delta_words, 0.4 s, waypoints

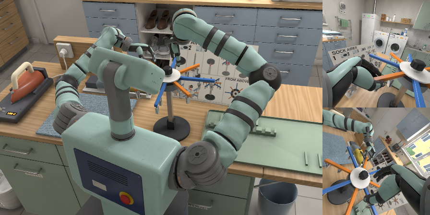R 15 590 986, 0 100 0, -19 0 98, 50, tips 13 8 105, 20 70 106, 5 71 105. L -92 703 1163, 43 59 -68, -84 -1 -54, 12, tips 13 -25 105, 18 -50 106, 3 -50 105. Base. Camera 1879, -4 64 77, 100 7 0

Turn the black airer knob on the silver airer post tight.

R right 0t500499500i500500500m500500500 L left 1 up 18 open 14t500506499i500491500m500492500 B500500500
